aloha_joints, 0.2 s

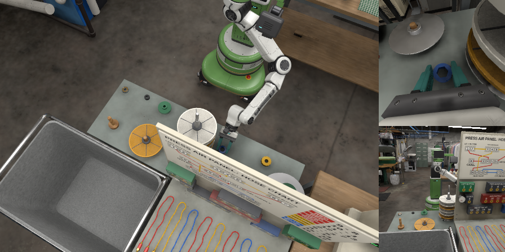R joints -81 60 102 89 -33 -31 146, 890 209 22, 79 3 -62, 4 -100 0, 45. Torso joints 383. Base. Camera 1382 263 1548, -33 -17 -93, -44 90 -1
[-1.410, 1.041, 1.783, 1.553, -0.576, -0.538, 2.555, 0.47, 0.383, 0.000, 0.000, 0.000]

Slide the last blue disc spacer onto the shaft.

[-1.438, 1.059, 1.746, 1.629, -0.584, -0.619, 2.543, 0.37, 0.383, 0.000, 0.000, 0.000]
